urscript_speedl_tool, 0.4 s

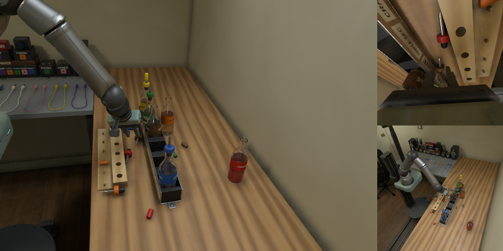R -166 586 844, 18 89 42, -98 17 4, 27. Base. Camera 655, 5 53 85, 100 -9 0

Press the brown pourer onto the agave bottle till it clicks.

speedl(in_tool([-0.002, 0.000, 0.097, 0.00, 0.00, 0.00]), a=5)
rq_move(192)
set_base([0.000, 0.000, 0.000])
